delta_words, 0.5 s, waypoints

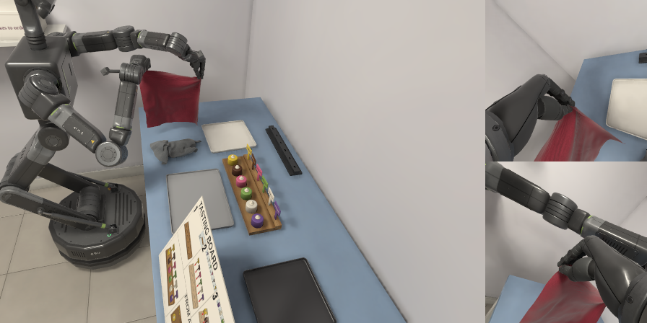R -401 628 1273, -5 80 60, -5 -61 79, 0, tips 17 43 124, 24 49 125, 6 47 125, -10 43 56, -22 42 51. L -152 668 1358, 7 99 10, -51 12 -85, 0, tips 14 -42 125, 25 -47 125, 6 -51 126, -11 -43 56, -22 -42 51. Base. Camera 1770, 5 66 75, 100 -7 0

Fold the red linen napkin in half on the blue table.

R left 1 down 2 away 3 ccw 1 open 1t503534481i493482491m498485490r500500500l501500500 L down 8 away 1 tipnear 1 ccw 4 tipleft 1t506463480i494514493m498519488r500500500l501501501 B500500500
